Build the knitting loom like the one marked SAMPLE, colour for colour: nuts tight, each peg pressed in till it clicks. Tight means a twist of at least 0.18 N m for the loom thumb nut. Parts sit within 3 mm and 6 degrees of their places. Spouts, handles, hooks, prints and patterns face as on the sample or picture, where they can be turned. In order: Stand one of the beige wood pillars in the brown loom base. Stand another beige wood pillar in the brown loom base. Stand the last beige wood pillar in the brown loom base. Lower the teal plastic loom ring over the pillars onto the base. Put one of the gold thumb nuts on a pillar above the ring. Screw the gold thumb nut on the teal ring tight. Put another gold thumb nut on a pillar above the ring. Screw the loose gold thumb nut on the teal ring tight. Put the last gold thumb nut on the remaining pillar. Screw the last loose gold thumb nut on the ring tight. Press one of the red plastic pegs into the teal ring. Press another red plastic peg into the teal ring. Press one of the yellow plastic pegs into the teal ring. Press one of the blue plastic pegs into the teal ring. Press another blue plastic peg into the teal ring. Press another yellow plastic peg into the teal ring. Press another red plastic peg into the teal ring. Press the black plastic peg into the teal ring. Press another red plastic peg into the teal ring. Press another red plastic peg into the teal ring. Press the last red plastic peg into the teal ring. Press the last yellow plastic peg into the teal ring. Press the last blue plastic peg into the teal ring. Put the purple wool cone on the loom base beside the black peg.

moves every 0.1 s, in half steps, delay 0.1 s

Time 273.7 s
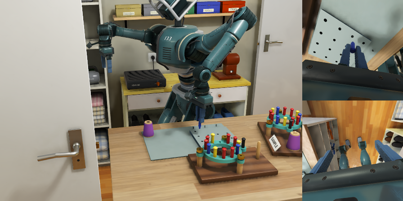C521 R433612663500600500460500592110e431566738 L550645557501600500454500589013e596538585

L534472392500518500500
L534472394500518498500
L536472396498518498500
L532472398498518500500
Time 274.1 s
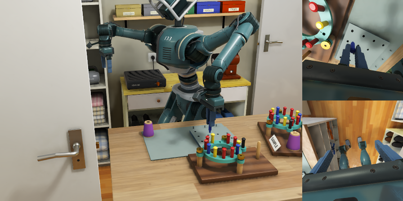C521 R433612663500600500460500592110e431566738 L557639535502600501466500594013e599543583

L530478406498516500500
L522498434500510500500
L512516464500506498500
L504516484
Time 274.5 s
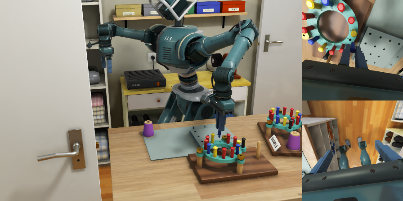C521 R433612663500600500460500592110e431566738 L563637518502600501475499597013e597550577

hold
L502502500498500500500
hold
hold
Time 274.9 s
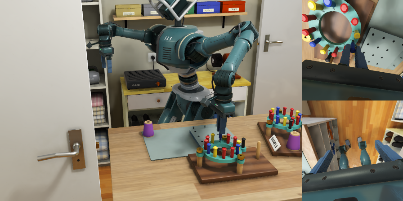C521 R433612663500600500460500592110e431566738 L563639517502600500476500597013e596551576

L498502500
L498506500
L498512500
L500516500
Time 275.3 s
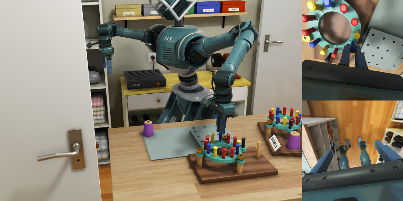C521 R433612663500600500460500592110e431566738 L563640517502600500476500597013e596551576

L500518500
L500520500
L500524500
L500526500
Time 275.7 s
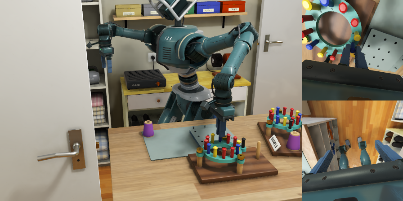C521 R433612663500600500460500592110e431566738 L563642517502600500476501597013e596553575

L500524500
hold
hold
L500508500
L500502500502500500510
